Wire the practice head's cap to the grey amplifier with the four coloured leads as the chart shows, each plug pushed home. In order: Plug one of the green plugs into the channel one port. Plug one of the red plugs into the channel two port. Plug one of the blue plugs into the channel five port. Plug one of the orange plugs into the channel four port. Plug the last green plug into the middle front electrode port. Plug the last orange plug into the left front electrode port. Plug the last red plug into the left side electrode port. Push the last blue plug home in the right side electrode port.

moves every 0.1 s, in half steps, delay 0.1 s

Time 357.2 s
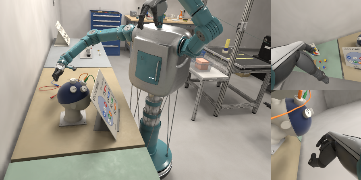C526 R380648560472576442514443419016t517525607i517569608m507543575e429593655 L518536487500600500565500576096t515512623i521394624m504394625e585536486

R486516508498524472500
R486516508498524474500
R486516510496524474500
R486518510496524474500
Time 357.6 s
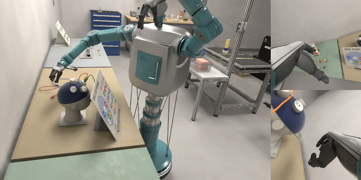C526 R377652562478580445487442420016t517525607i517569608m507543575e429594656 L518536487500600500565500576096t515512623i521394624m504394625e585536486

R488518512496524474500
R488518512496526474500
R488518512496526474500
R488520512494526474500
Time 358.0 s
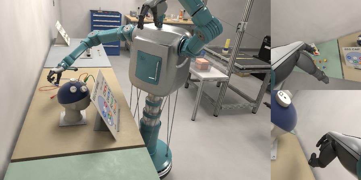C526 R375657565485582445458445428016t517525607i517569608m507543575e430597657 L518536487500600500565500576096t515512623i521394624m504394625e585536486

R488520514494526476500
R488520516494526476500
R490518516494526476500
R490520516494528478500
